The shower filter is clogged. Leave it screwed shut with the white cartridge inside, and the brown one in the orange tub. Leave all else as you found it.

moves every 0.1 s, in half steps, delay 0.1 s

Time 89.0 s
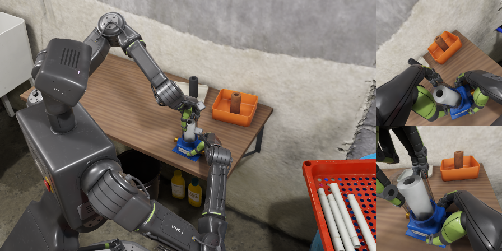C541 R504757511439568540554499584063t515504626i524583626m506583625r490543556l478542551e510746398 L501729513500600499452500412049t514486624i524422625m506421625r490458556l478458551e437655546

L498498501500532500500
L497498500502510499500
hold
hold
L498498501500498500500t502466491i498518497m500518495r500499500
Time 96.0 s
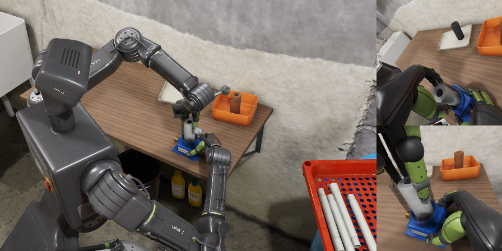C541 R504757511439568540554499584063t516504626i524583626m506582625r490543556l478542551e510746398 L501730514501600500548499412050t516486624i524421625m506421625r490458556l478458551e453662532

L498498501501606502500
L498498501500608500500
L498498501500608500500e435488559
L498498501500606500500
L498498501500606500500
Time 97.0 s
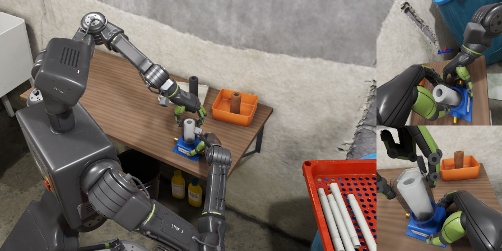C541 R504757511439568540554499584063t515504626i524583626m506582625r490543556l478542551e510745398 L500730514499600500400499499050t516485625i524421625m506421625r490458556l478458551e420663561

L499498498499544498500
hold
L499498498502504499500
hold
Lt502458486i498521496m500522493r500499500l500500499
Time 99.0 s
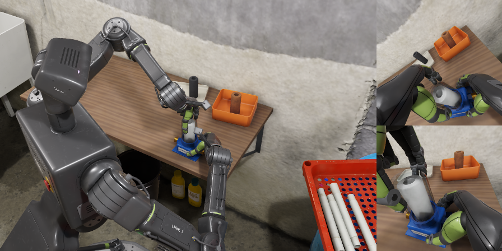C541 R504757511439568540554499584063t515504626i524583626m506583625r490543556l478542551e510745398 L501730514501600500476500403066t515494624i524413625m506413626r491460566l479462559e442659544

L497498500501392502500e547504440
L497498500500392500500e538498442
L499496498502392499500e535532467
L499498498502392499500e528560493
L497502502500392500500e519544495
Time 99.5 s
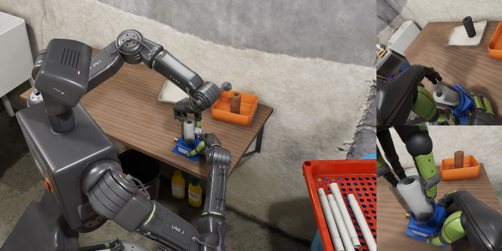C541 R504757511439568540554499584063t515504626i524583626m506583625r490543556l478542551e510746398 L501730513500600500570500429066t515494624i524413625m506413626r491460566l479461559e454663530

L497500502500392500500
L498496501502394499500
L498498501500394497500
L497498502499392498500
L496500501500392500500
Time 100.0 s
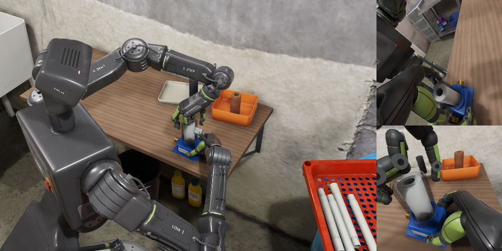C541 R504757511439568540554499584063t515504626i524582626m506582625r490543556l478542551e510746398 L501730513500600500597500523066t515494624i524413625m506413626r491460566l479461559e456672532

L497500502500392500500
L496498501500392500500
L496496501502392499500
L497498500502392499500
L497498500500392497500
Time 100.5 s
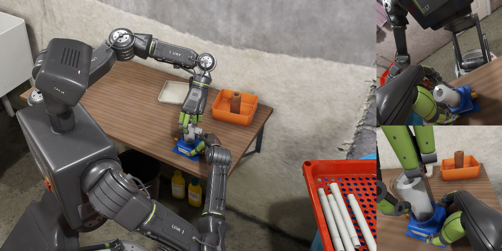C541 R504757511439568540554499584063t515504626i524582626m506582625r490543556l478542551e510745398 L501730514499600501531500595066t515494624i524413625m506413626r491460566l479461559e443672549

L497498500500392497500e415458544
L497498500502392499500
L497500500502392499500
L496500498502392499500
L496498495500402497500e483374427
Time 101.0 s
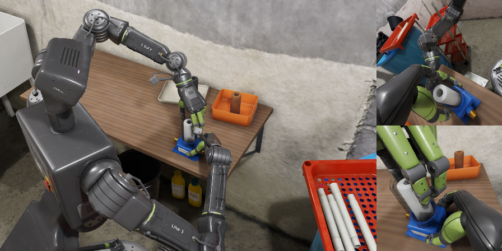C541 R504757511439568540554499584063t515504626i524582626m506582625r490543556l478542551e510745398 L501730514499600500435499576066t515494624i524413625m506413626r491460566l479461559e423659558

L498496497500424497500
L498496501502448499500
L500498503500476500500
hold
hold
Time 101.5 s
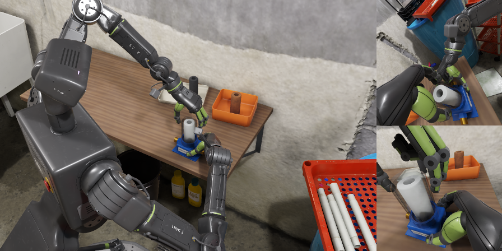C541 R504757511439568540554499584063t515504626i524582626m506582625r490543556l478542551e510746398 L501730514500600499406500534066t515494624i524413625m506413626r491460566l479461559e422635540

hold
Lt500494501i500505500m500505500
L496498498502502499500
L497498500502504499500t500494500i500505500m500505500
L499498498500504500500i500505500m500505500
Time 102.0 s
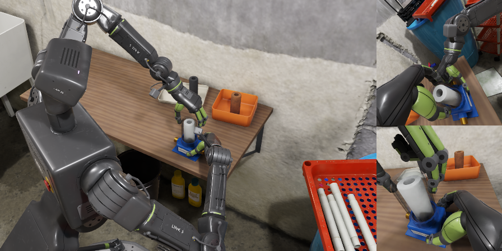C541 R504757511439568540554499584063t515504626i524582626m506583625r490543556l478542551e510745398 L500730514500600500407500536057t515489625i524417625m506417626r491460566l479461559e422635540

Lt500502500i500505500m500505500
L498498501500502500500i500505500m500505500
L497498500500504500500t500491500i499503500m500503499
L497498500500508500500t501473496i499511498m500511497r500499498l500500498
Rt504537496i497478496 L497498500500522500500t503459489i498519496m500518494r500500497
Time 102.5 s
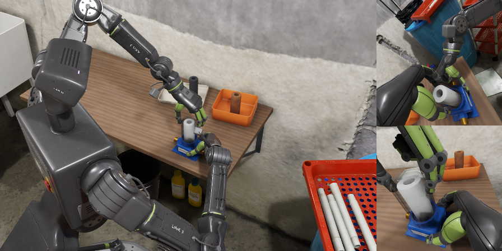C541 R504757511439568540554499584063t515504626i524582626m506582625r490543556l478542551e510746398 L500730514500600500408500539053t515489625i524421626m506421625r491460566l479461559e421636542

L499498498500542500500t504456487i498522495m500521493l501500497
L499498498500568500500t504456486i498524495m500523493r500500497
L499498498500590500500r500500497l501499498
L497498500497602500500l500499498
L499498498497604500500t504456485r499500497l500500498
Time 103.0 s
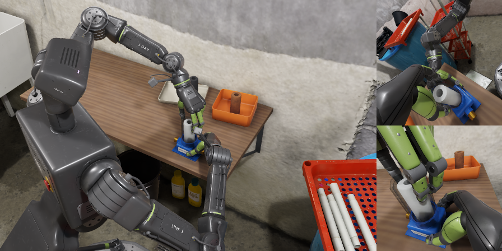C541 R504757511439568540554499584063t515504626i523582626m506582625r490543556l478542551e510745398 L500730514500600501437499577050t515487625i524422625m506422625r491460562l479460556e421656557

L498498497500604500500l500500498
L498498497500604500500r500499497l500499498
L498498497500606500500e584526446
L499498498500604500500
L499498498500604500500i497525494r500499498l500499498e574508429
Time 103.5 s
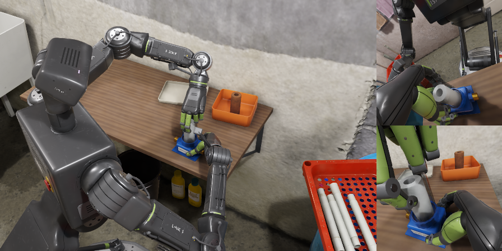C541 R504757511439568540554499584063t516504626i523582626m506582625r490543556l478542551e510745398 L501730514500600500538500592050t516486624i524421625m506422625r490459558l479459552e440672552

L497496500501604502500
L497496500503604500500
Rt502537496 L497498500502604499500r499498499
L497498500502604499500e528484452
L497496500503604500500
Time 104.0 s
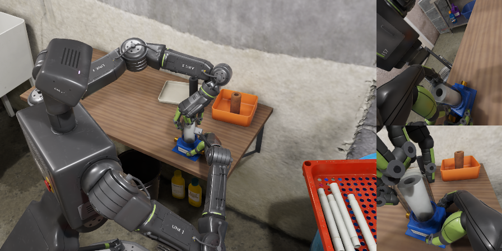C541 R504757511439568540554499584063t516504626i523582626m506582625r490543556l478542551e510746398 L500731514501600499598500521050t516486624i524421625m506422625r490458556l478458551e455673535

L498496501503604500500
L497498502503604500500
L497498502502604499500
L500496503502604499500e482450499
Rt501537496i499478497 L500498503500604500500e474442503
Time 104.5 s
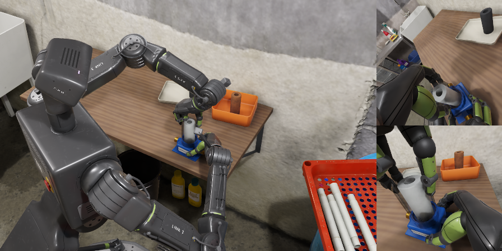C541 R504757511439568540554499584063t516504626i523582626m506582625r490543556l478542551e510745398 L500731513500600499578500438050t516486624i524421625m506422625r490457556l478458551e456667531

L498498501500604500500
L497498502500602500500
L497498502500602500500
L498498501500602500500e451496557
L498498501500602500500
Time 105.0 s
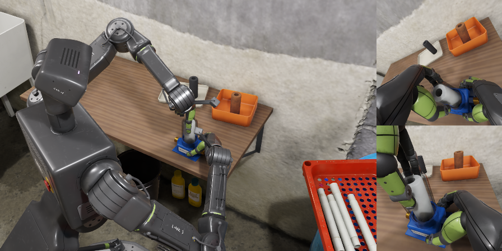C541 R504757511439568540554499584063t516504626i524582626m506582625r490543556l478542551e510745398 L500731514500600499482499402050t516486624i524421625m506422625r490457556l478458551e446656537

L498498501500602500500
L498498501500600500500t502456486
L497500500500586500500
L497500500499572498500e446514541
L499500498499558498500
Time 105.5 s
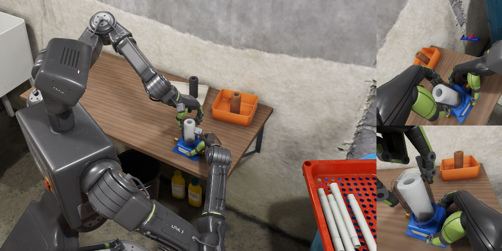C541 R504757511439568540554499584063t515504626i524582626m506582625r490543556l478542551e510745398 L500731514500600500416500446050t516486624i524421625m506422625r490457556l478458551e429659554

L499502498500550500500
L498502497500540500500
L498502497500530500500
L498502497500518500500t497456485
hold
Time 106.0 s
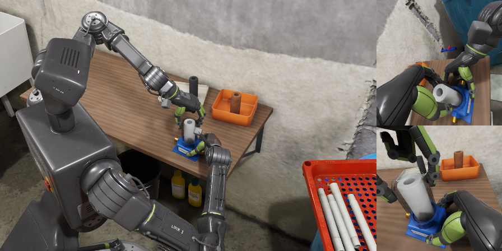C541 R504757511439569540554499584063t516504626i524582626m506582625r490543556l478542551e510746398 L500731514500600500401500486049t522487625i522421625m505424625r490457556l478458551e421662560

Lt493456485m501520493
hold
L499502496498504501500t491456485i500525494
L498502494498510501500
L498502494500514500500
L496502495500516500500t490456485
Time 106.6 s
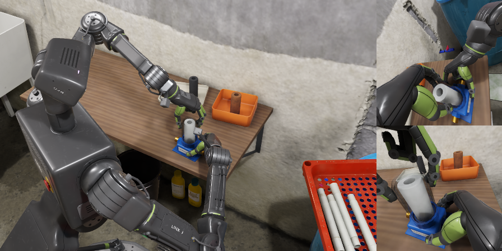C541 R504757511440569541555498584063t516503626i523582626m506582625r490543556l478542551e510746398 L501731514500600500401500489049t522486624i523421625m505424625r490457556l478458551e420662561

L498502494500516500500
L498502494498518501500t488456485
Rt498538496m500484497 L497502492498518501500
L497502492500514500500t486456484
hold
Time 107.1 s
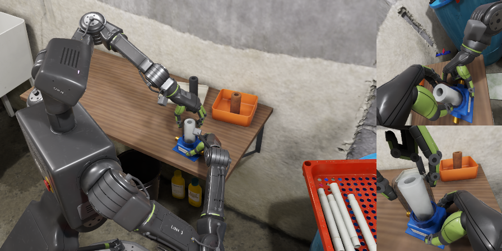C541 R504757511441569542556498583063t518503626i523582626m506581625r490543556l478542551e510746397 L501731515500600500400500498048t522486624i523421625m504424625r490457556l478458551e419663562

hold
R496498501t498519500i499489499m500492499 L497502492498504501500t492477495i500513498m501510497
Rt500499500i500499500m500499500 L497500492498498501500t500501500i500501500m500501500
R496496501t500498500i500502500m500502500 L497486492500494500500t500502500i500498500m500498500
Rt500497500i500505500m500504500 L495464494500488500500t499503500i500496500m500496500e498472488
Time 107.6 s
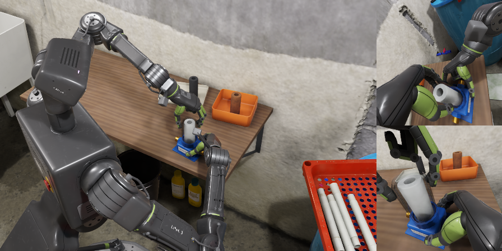C541 R504757511440569542556498583067t517500625i523582626m506582625r490543556l478542551e510746397 L501731514500600500400500494051t524488624i522420625m504424625r490457556l478458551e419663561

R498494501t500492499i500517500m500517500r500499502l500499501 L498436497500468500500t497509500i500490500m501489500r500501502l500501501
R499492498t499489498i500520499m500523500r500500504l501497503 L493416501500444500500t495521499i501479500m502476499r501504503l501503503
R507484492i501514499m500517500r500499504l500499504 L479412512493428498500t494516500i501485500m502481500r500501505l500501504
R519474485t498496499m500506500r500498506l500499503 L463418521487420493500t495508499i501494499m501490499r500501504l500501503
R533458477t499501500r500498505l501499506 L446432535482422487500t497499500r500499505l500501506e449460494
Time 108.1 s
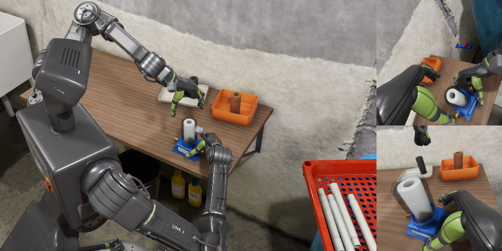C541 R505755510439568540554499584096t516489623i524604625m506604625r490542560l478540554e511745398 L498712515503600496413500451092t518507624i523400626m506401625r490459560l478460554e418651556

R544446468r500499504 L432446544479426481500m501501500r500501505
R550438463m501500500 L428454542481430477500l501500504
R553436460r500500502 L435458537485436478500r500500502
R553436460 L448468528491450482500r500500501
R548440464 L465478517494466487500
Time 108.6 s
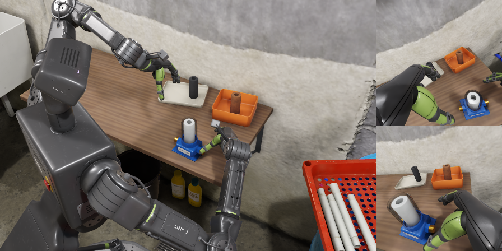C541 R518740501439569539554500584096t515490624i524604625m507604625r490540566l479539559e517737393 L482698525528595488461500408089t516506624i523402625m507401625r490460565l479461560e402644557

R536454471 L482488509498482494500
R525468480
R511484491
hold
hold
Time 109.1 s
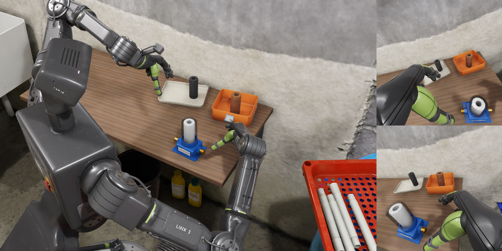C541 R526731496439569539554500584096t515490624i524604625m507604625r490540566l479539559e521731390 L479696527533594490472500404089t516506624i523402625m507401625r490460566l479461560e398644557

R497498500
hold
hold
hold
hold
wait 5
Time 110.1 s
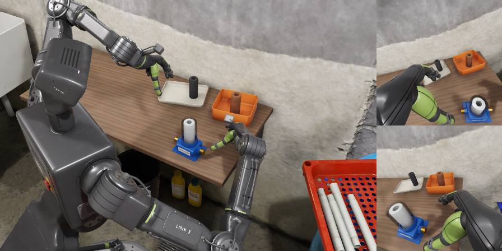C541 R526731496439569539554500584096t515491624i524604625m507604625r490540566l479539559e521731390 L479696527533594490471500404089t516506624i523402625m507401625r490460566l479461560e398644557

hold
hold
hold
hold
hold
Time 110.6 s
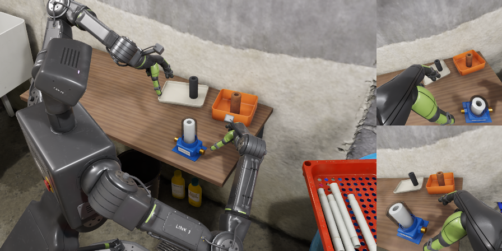C541 R526731496439569539554500584096t515491624i524604625m507604625r490540566l479539559e521731390 L479696527533594490471500404089t516506624i523402625m507401625r490460566l479461560e398644557

done
